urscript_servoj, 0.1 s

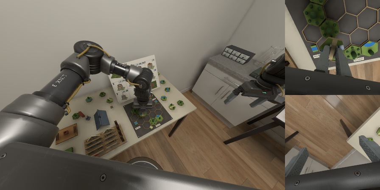R joints -41 133 32 111 -62 23 143, 470 -425 278, 0 0 -100, 0 100 0, 110. L joints 93 7 -111 104 -69 -2 15, 450 60 98, -1 1 -100, 16 -99 -1, 15. Torso joints 776. Base. Head 9 50. Camera 127 11 667, 63 10 -77, 16 -99 0
servoj([-0.7145, 2.3168, 0.5559, 1.9367, -1.0873, 0.3936, 2.4925]) # right
rq_move(0) # right
servoj([1.6197, 0.1193, -1.9434, 1.8107, -1.2095, -0.0289, 0.2605]) # left
rq_move(221) # left
set_torso([0.776])
set_base([0.000, 0.000, 0.0000])
set_head([0.1559, 0.8739])

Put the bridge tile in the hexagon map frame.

servoj([-0.7146, 2.3175, 0.5566, 1.9368, -1.0872, 0.3944, 2.4935]) # right
servoj([1.5644, 0.0491, -1.9623, 1.7157, -1.1845, -0.0628, 0.2235]) # left
rq_move(254) # left
set_base([0.000, 0.000, -0.0003])
set_head([0.1529, 0.8739])
